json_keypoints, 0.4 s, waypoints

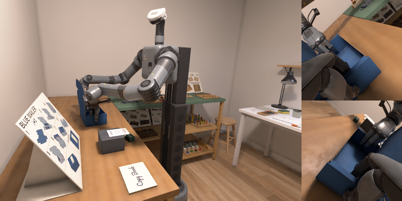R 518 -190 40, 3 -1 -100, -13 99 -1, 9, tips 16 28 124, 24 52 122, 6 54 120, -14 42 54. L 483 26 43, 3 -1 -100, 3 100 -1, 7, tips 19 -37 123, 25 -61 124, 6 -59 122, -14 -43 55. Base. Camera 551 1112 452, -37 -89 -25, -93 37 4
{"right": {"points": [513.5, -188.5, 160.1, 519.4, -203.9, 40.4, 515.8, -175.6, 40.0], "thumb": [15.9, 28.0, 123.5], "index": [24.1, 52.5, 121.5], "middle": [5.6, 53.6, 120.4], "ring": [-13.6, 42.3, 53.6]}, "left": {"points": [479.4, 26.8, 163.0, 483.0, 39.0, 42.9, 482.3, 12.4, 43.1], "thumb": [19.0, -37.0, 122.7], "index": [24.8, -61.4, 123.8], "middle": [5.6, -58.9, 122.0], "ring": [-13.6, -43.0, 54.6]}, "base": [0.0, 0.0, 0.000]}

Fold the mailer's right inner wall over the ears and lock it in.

{"right": {"points": [516.9, -191.0, 142.2, 516.2, -200.8, 22.1, 513.9, -180.9, 22.2], "thumb": [19.2, 53.4, 114.8], "index": [23.4, 49.7, 120.3], "middle": [5.6, 52.6, 119.8], "ring": [-13.4, 42.8, 57.3]}, "left": {"points": [479.8, 28.5, 159.0, 480.0, 39.1, 39.1, 479.4, 19.1, 39.0], "thumb": [19.8, -60.4, 112.5], "index": [23.5, -49.9, 119.9], "middle": [5.6, -53.5, 119.5], "ring": [-13.6, -43.0, 56.1]}, "base": [-0.1, 0.0, -0.001]}
